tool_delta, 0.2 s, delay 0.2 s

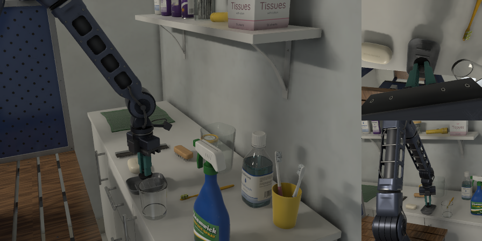R -129 523 983, 0 100 0, 67 0 -74, 15. Camera 586, -1 34 94, 100 3 0

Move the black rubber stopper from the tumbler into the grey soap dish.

R500500522500500500486
